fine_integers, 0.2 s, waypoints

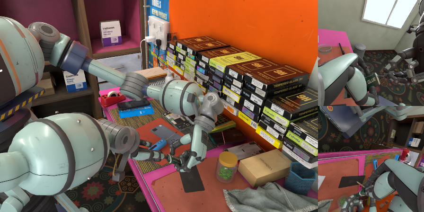R 521 92 196, 68 53 -51, -73 39 -56, 0, tips 15 37 125, 24 53 125, 6 51 125, -10 41 62. L 555 117 161, -68 -34 -65, -54 83 13, 19, tips 17 -22 107, 17 -69 108, 6 -43 70, -10 -41 62. Camera 687 -360 671, -29 79 -53, 94 34 0
52060,9175,19606,-13398,16214,-285,15,1483,3682,12465,2416,5296,12525,636,5098,12512,-980,4052,6172,55455,11654,16078,7161,-21647,1494,1927,1663,-2216,10711,1688,-6938,10804,607,-4349,6954,-984,-4102,6162

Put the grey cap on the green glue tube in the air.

52177,9321,19538,-13282,16116,-384,0,1585,4025,12341,2342,5027,12430,634,5081,12460,-982,4053,6163,55442,11754,16096,7165,-21648,1497,1814,1670,-2372,10657,1692,-6749,10749,605,-4350,6944,-985,-4129,6237
